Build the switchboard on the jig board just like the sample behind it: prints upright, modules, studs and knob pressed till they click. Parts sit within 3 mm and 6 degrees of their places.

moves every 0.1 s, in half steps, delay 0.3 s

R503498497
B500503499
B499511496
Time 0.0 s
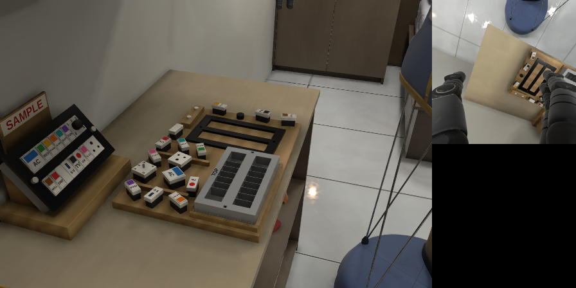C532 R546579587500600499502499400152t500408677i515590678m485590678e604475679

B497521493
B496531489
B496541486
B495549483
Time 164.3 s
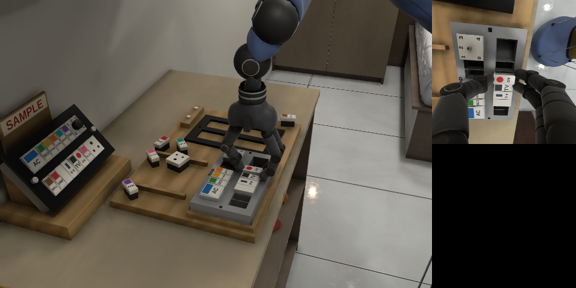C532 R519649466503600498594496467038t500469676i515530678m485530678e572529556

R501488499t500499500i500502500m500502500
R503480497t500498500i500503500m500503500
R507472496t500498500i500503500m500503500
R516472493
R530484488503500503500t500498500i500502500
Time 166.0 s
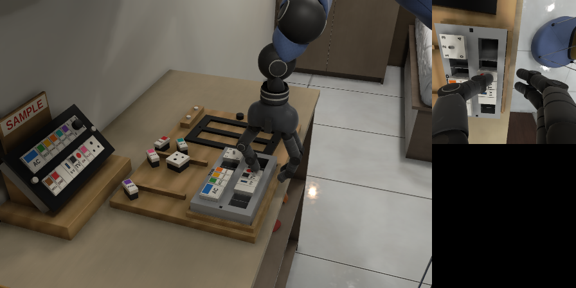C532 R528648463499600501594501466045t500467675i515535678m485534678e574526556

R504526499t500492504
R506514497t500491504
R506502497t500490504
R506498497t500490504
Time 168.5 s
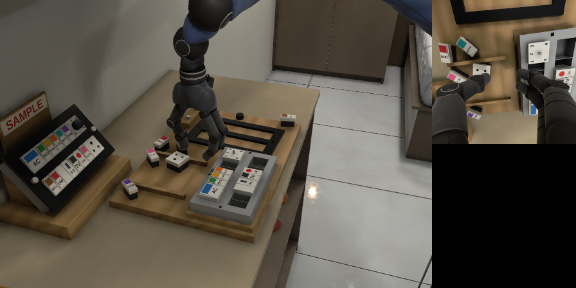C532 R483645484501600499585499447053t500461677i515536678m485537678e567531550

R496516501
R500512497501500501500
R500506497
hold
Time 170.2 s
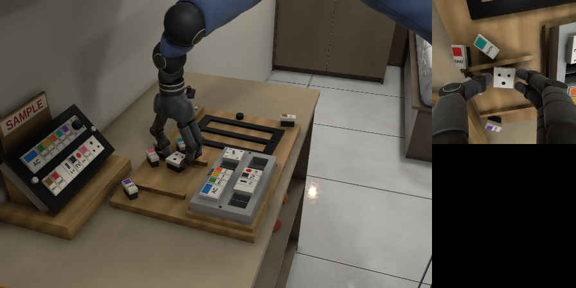C532 R472655489500600500582499442043t500466677i515532678m485533678e562540549

Rt500506498i500495499m500497499
R501500499t500510497i500493498m500495498
hold
Ri500493498m500494499
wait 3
R503486497501502501500
R506470497501504501500
R517444495500512500500e514472497
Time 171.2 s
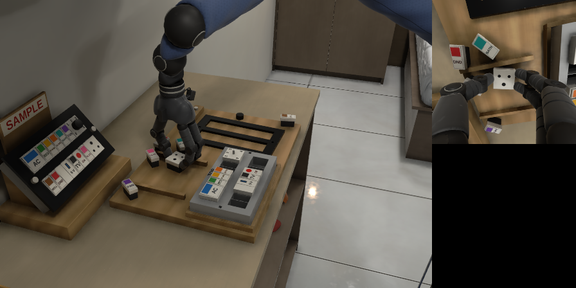C532 R472656489500600500582500442040t500468677i515531678m485531678e561540549

R534424492500524500500
R564428486500542500500
R585448482501560499500
R596474482501570499500e526500550
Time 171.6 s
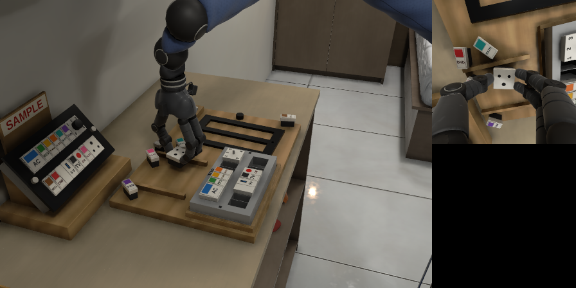C532 R474650489500600500579500438040t500468677i515531678m485531678e564537549

R602492479500572497500e523508553
R602498479499572499500e520514550
R599498479500572497500e518514544
R598498480500570497500e525490529
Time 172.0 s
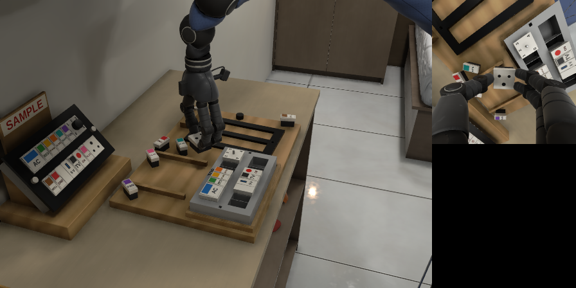C532 R493638485499600500541501409040t500468677i515531678m485531678e573532561

R595498480500568497500e539456512
R577502482499554499500e532462505
R550508488499534499500e514490509
R526518495500518497500
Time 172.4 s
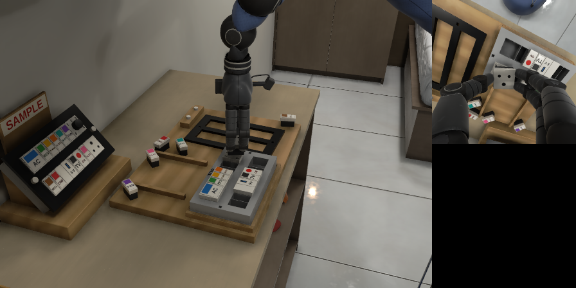C532 R515638481499600500488500401040t500468677i515531678m485531678e580528567

R509524497
R503518497
R503508497499500499500
R503500497
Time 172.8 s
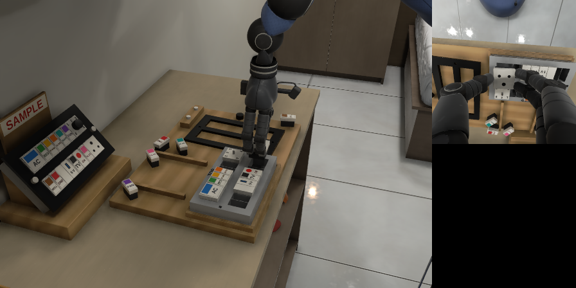C532 R524641479500600500466500406040t500468677i515531678m485531678e580528568

hold
hold
hold
hold
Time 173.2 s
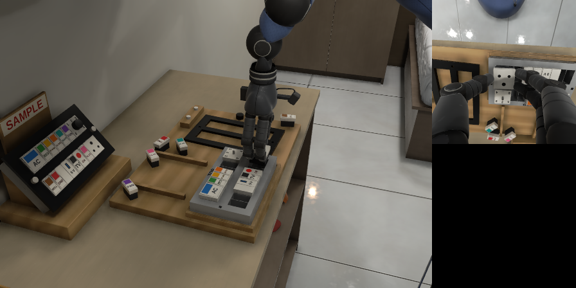C532 R524644479501600500466500406040t500468677i515531678m485531678e580529569

R500500497500502503500t500510497i500492498m500493498
R501504496t500513496i500489497m500490497
R503510497499502501500t500514496m500489497
R501516499499502501500
R501518499i500489497
R503516497
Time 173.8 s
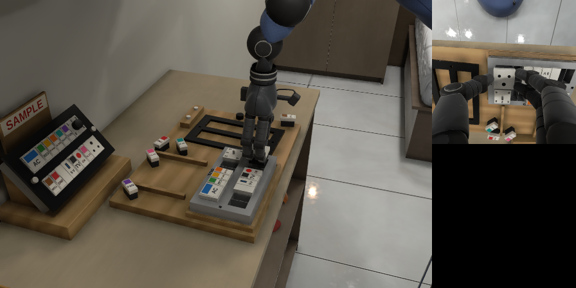C532 R524645479499600499465499406039t500469676i515530678m485531678e580530570

R501510496
R500504497
R501500499
hold
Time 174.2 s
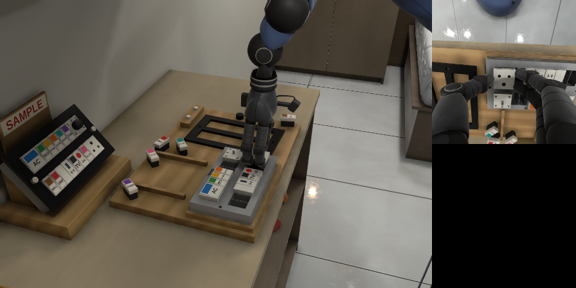C532 R524648479499600499464498407039t500469676i515530678m485531678e579532570

hold
hold
Rt500507498i500494499m500495499
Rt500501500i500499500m500499500
Rt500498500i500502500m500502500
R501498499t500497500i500503500m500503500
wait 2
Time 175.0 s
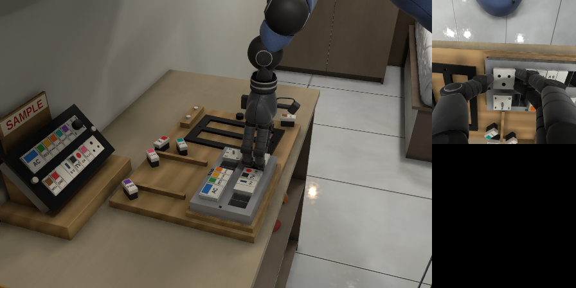C532 R524649479499600499464498407040t500468676i515531678m485531678e578533570

R501492499t500499500
R501484499
R501476496i500501500
R499472490499500501500e510490502
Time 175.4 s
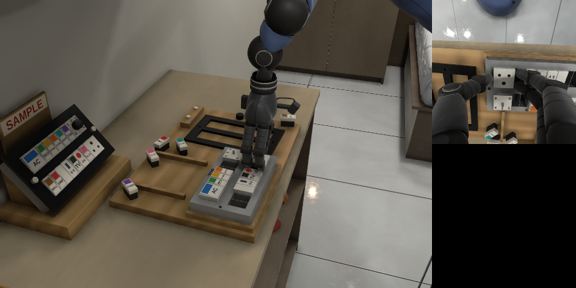C532 R524649479499600499464498407046t500465677i515533678m485534678e578532570

R495476480491500503500e508496506
R489482469487500504500e503512517
R488490464486500505500e498522518
R489496469487500504500e497522517
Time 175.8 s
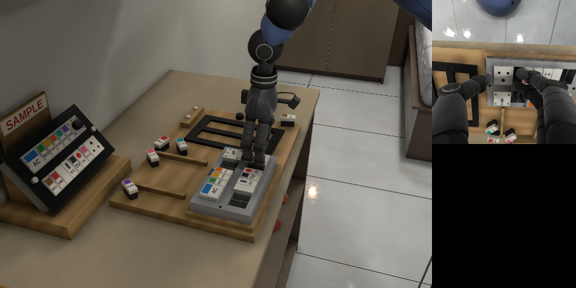C532 R524645478498600498464498407047t500465677i515534678m485534678e580530570

R495498480491500503500
R499502490
R501510496
R503516497
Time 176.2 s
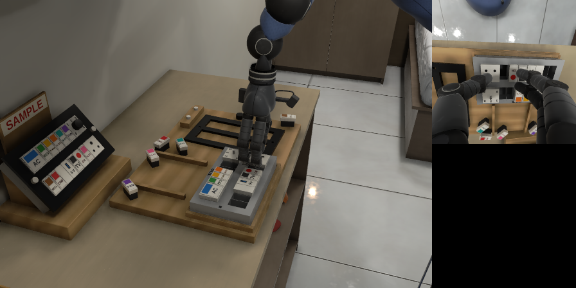C532 R521643472495599489464488408047t500465677i515534678m485534678e580533573

R503520500
R504524501
R503530500t500498501
R501530499
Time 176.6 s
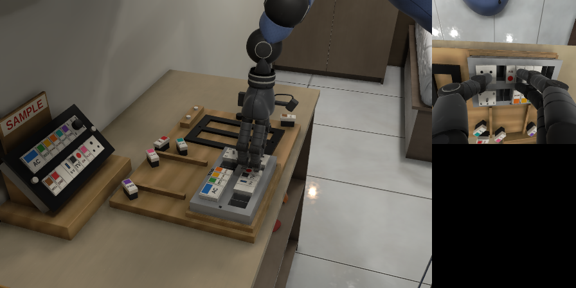C532 R521645471495599487464486408047t500465677i515534678m485534678e579535574

Rt500495503
Rt500493504
R500520494t500492504
R500506494t500491505
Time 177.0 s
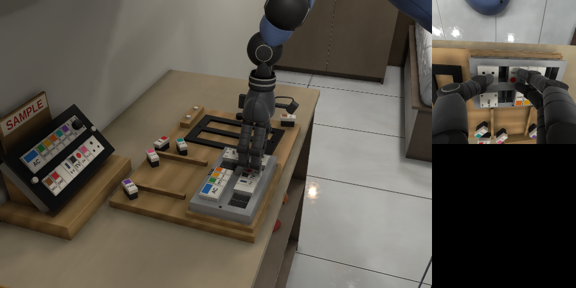C532 R521647472495599489464488407043t500469674i515534678m485534678e578535572

R500500494t500491504
R501498496t500492503e510506519
R503498497t500493502
Rt500493502
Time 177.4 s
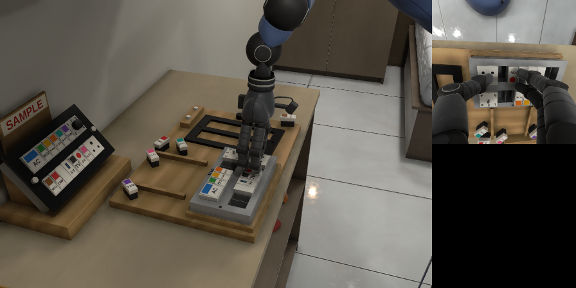C532 R521646471496599489464489408045t500466676i515534678m485534678e578535572

hold
hold
R497490503500498500500t500493500i500501500m500502500
R487480510500494500500
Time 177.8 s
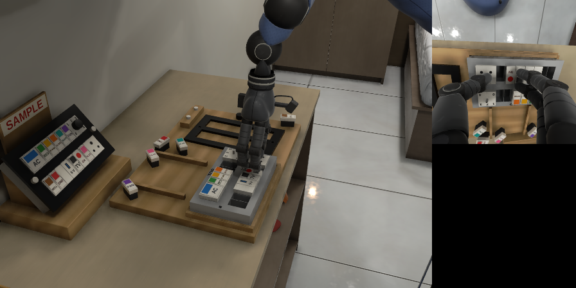C532 R521646470495599488464487408048t500464678i515534678m485534678e579535573

R466482525501484501500t500500499
R447490540504474501500t500505499
R431496553506468500500e497492489
R420498558507464502500t500504499e493488481
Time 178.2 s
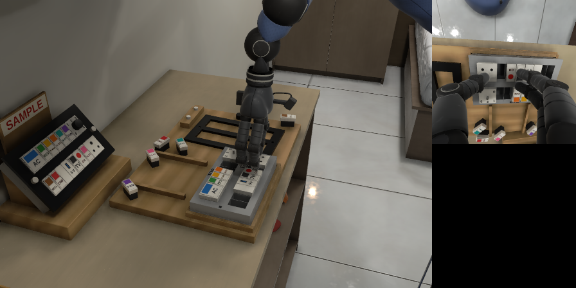C532 R518643472495599488468487406055t500457678i515535678m485535678e580534573

R415498562508462503500e486492474
R415498562508462503500e482492467
R415496562510462502500e479492459
R417496561510462502500e475492451
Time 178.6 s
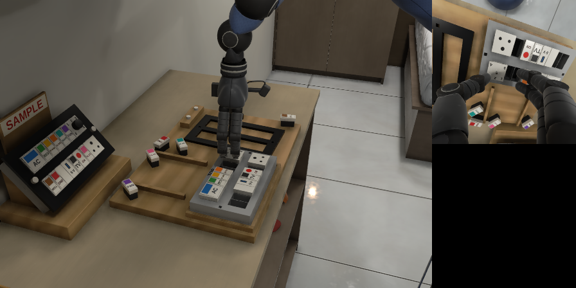C532 R502643485498600491493490401050t500462677i515535678m485536678e578531570

R421498557508464500500e474494450
R431498550508468500500
R451504533507478502500
R473510518506488503500
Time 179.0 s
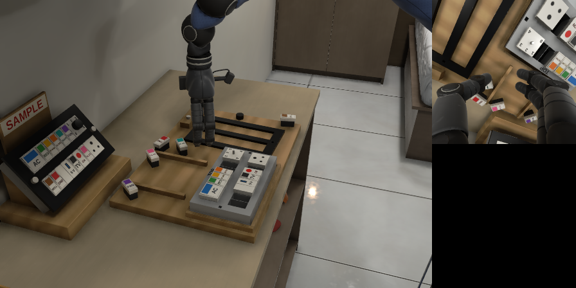C532 R486643498500600495518495402050t500463677i515535678m485536678e575530563

R490518507
R500522500
R503514497
R500504497
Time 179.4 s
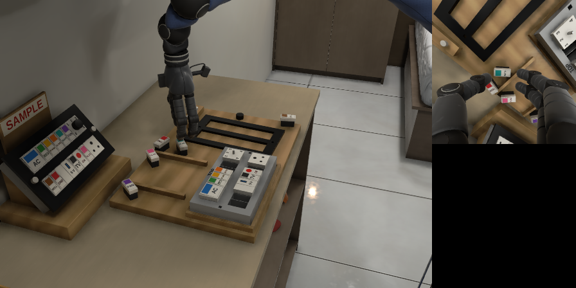C532 R474645507500600500536499407050t500463677i515535678m485536678e571530555

hold
hold
hold
hold
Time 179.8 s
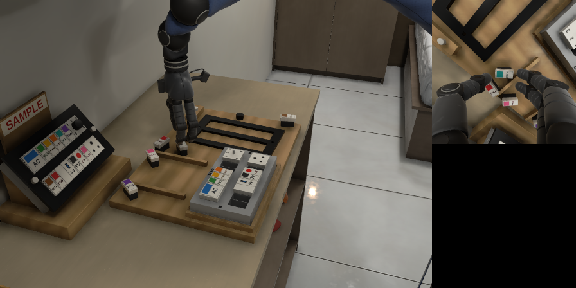C532 R474648507500600500535500407050t500463677i515535678m485536678e570532556

hold
R503502497
R503510497
R501522499
R501528499t500505500i500496500m500496500
R501526499i500495500m500495500
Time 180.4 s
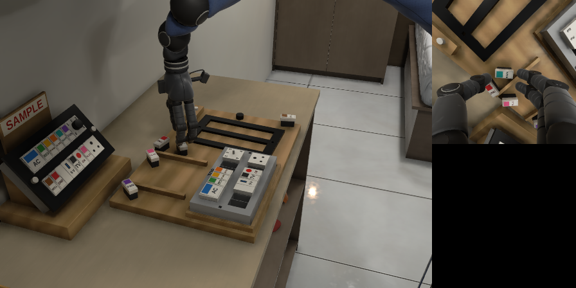C532 R474649507500600500535500406050t500463677i515535678m485536678e570532556

R503518497t500505500i500495500m500495500
R503508497t500505500i500495500m500495500
Rt500502500i500499500m500499500
Rt500505498i500497499m500498499
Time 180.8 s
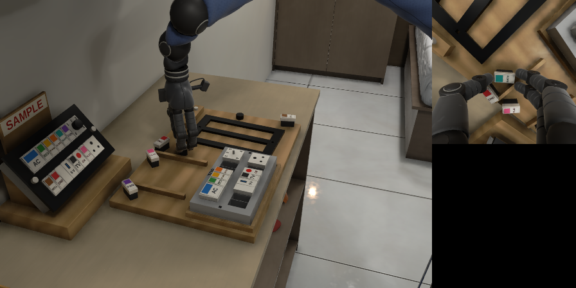C532 R474655507500600500535500406042t500467677i515532678m485532678e568535557

Rt500508498i500495499m500496499
Rt500508497i500494498m500495498
Rt500508498m500494499
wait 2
R506486492500496500500i500494499e500494492
R513472485500490500500e506480486
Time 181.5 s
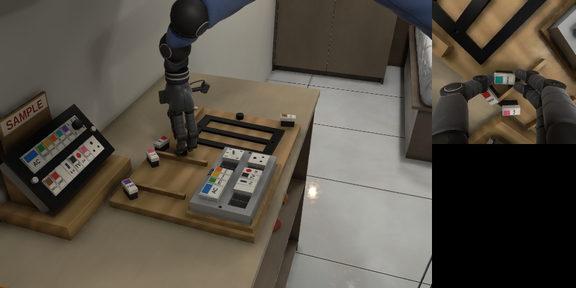C532 R474655507500600500535500406039t500469676i515530678m485531678e568536557

R529444464500478500500
R546424444500464500500
R562432429500452500500
R568456421500446500500
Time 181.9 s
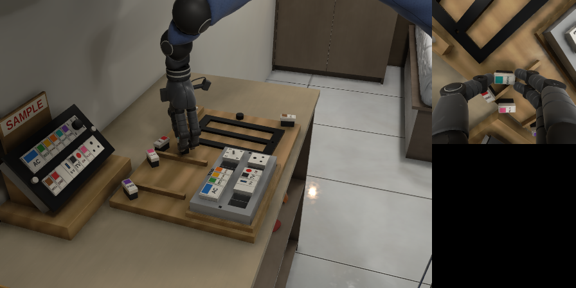C532 R476652505500600500541500409039t500469676i515530678m485531678e569533556

R569480416499442499500e515464472
R568494418500444497500
R565498423500448497500
R556498434499454499500
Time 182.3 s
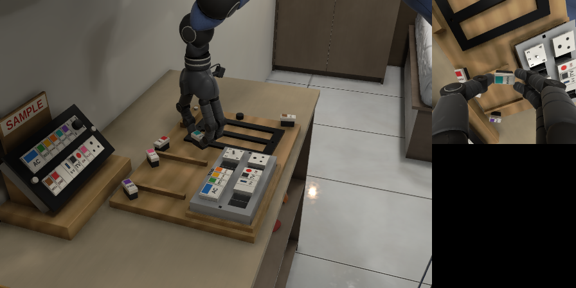C532 R489639489499600500571501430039t500469676i515530678m485531678e576522553

R539500454499468499500
R523502475500484500500
R509506489
R503508494499498499500
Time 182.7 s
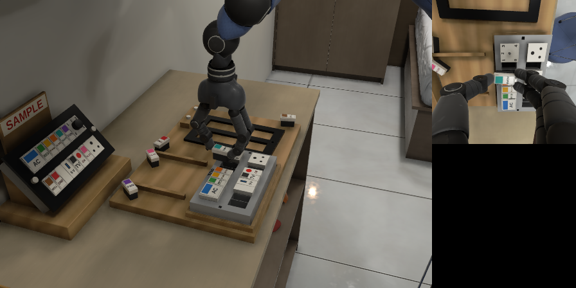C532 R503639473500600500593500463039t500469676i515530678m485531678e578515546

hold
R501500499
hold
hold
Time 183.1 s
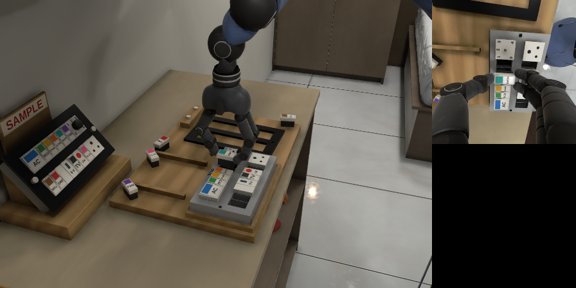C532 R504641471500600500594500466039t500469676i515530678m485531678e578515545

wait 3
R501502499t500512497i500491498m500491498
R500506500499500501500t500514496i500489497m500489497
R500510500
R501514499
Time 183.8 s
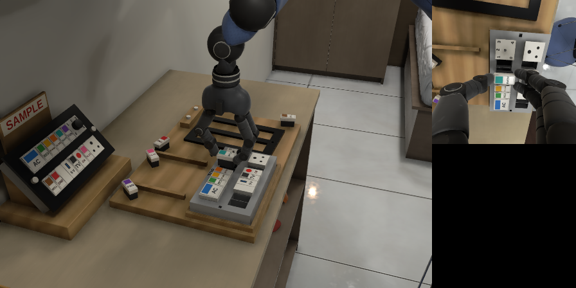C532 R504641471500600500594500466039t500469676i515530678m485531678e577516546

R501516499e492510500
R501518499e492510500
R501516499e490512501
R501516499e490512501
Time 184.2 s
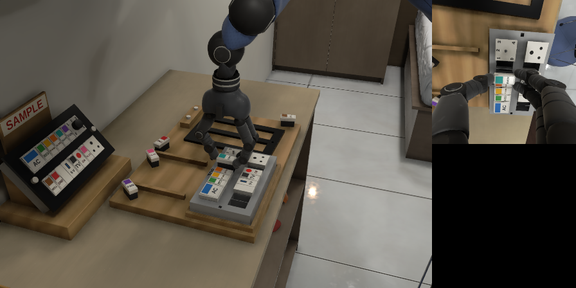C532 R503645472500600499594500466039t500469676i515530678m485531678e576518547

R503512497
hold
hold
R501500499
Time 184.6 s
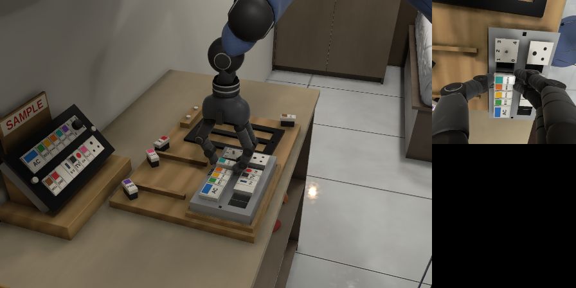C532 R503648472500600499594500466038t500469676i515530678m485531678e575519547

hold
hold
Rt500507499i500495499m500495499
R500496497t500501500i500499500m500499500
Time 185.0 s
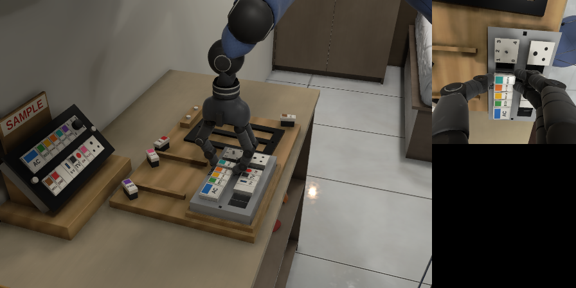C532 R503649472500600499594500466038t500469676i515530678m485531678e575519547

R500490497t500498500i500501500m500501500
R501482499t500498500i500503500m500503500
R507474496499500499500t500498500
R516472493499500496500t500498500
R527478491499500493500t500498500i500502500
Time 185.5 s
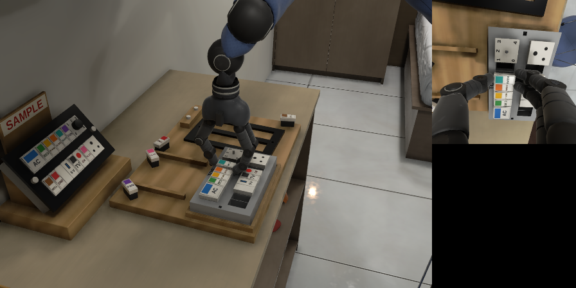C532 R503648472500600499594500466041t500468677i515531678m485532678e575519547

R537486486497500489500t500498500
R536494485497500489500
R527498488499500490500
R516502493
